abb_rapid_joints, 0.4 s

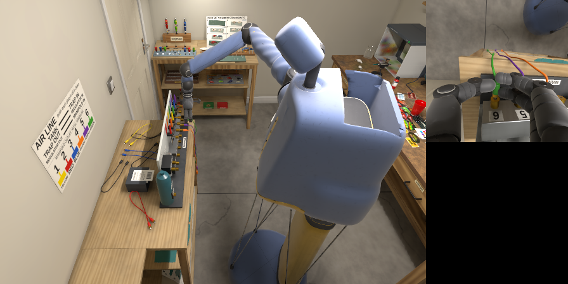R joints 97 60 -121 97 -61 7 17, 714 -479 918, -2 14 -99, -33 93 14, 1, tips 0 -14 160, 15 6 161, -15 13 161. Torso joints 839. Base. Camera 143 859 2076, 21 -70 -69, -96 -28 0
MoveAbsJ [96.5,60.3,-120.9,97.1,-60.8,6.8,16.9], vmax, fine, tool0;
g_MoveTo 0.8;
Set_thumb [0.0,-14.2,159.5];
Set_index [15.2,5.6,161.0];
Set_middle [-15.2,12.6,160.9];
Set_torso [839.4];
Set_base [0.0,0.0,0.0];

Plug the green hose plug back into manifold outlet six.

MoveAbsJ [96.6,58.4,-121.1,95.4,-62.4,7.7,16.8], vmax, fine, tool0;
g_MoveTo 0.0;
Set_thumb [0.0,5.6,146.0];
Set_index [15.2,-9.8,150.6];
Set_middle [-15.2,-4.6,150.8];
